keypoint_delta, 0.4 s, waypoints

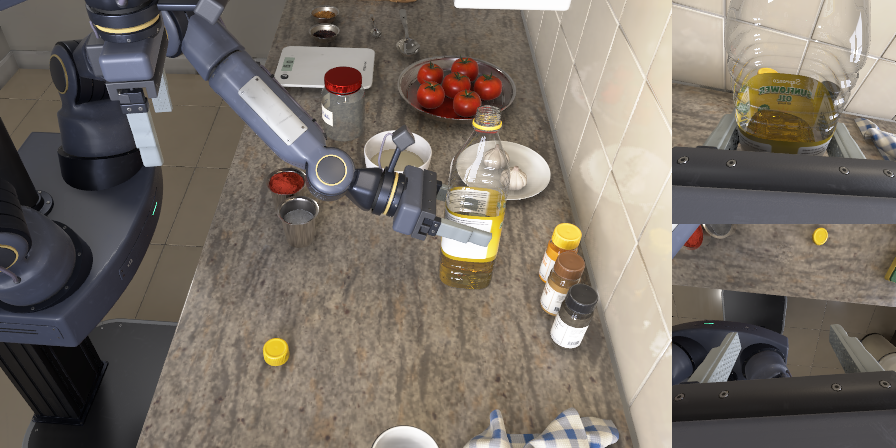R -212 412 575, 0 100 0, 9 0 -100, 93. L 193 614 621, 95 25 -18, -14 -16 -98, 72. Camera 746, -1 71 71, 100 2 0

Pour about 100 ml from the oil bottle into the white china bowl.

R520550470478500463522500537 L489501508514476525490520503
